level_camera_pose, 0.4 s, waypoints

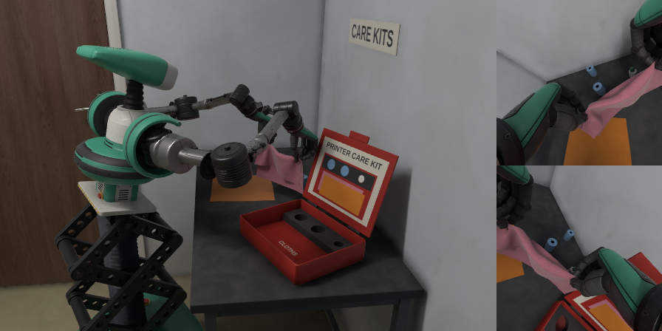R 177 512 1350, -2 100 2, 72 0 70, 0, tips 20 38 124, 22 53 122, 5 46 116, -11 42 110, -22 44 102. L 68 506 1495, 3 100 -2, -84 1 -54, 0, tips 18 -38 125, 20 -52 121, 5 -45 116, -11 -42 111, -22 -45 101. Base. Camera 716, 0 37 93, 100 0 0
R544628588498600502572500570000t500500500i500500500m500500500r500500500l500500500 L517627624503600498416501446000t500500500i500500500m500500500r500500500l500500500 B500500500

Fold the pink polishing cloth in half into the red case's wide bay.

Rt500513496i499490495m500497498r500501500l500501500 L517626624t501487495i500510495m500501499 B494492497
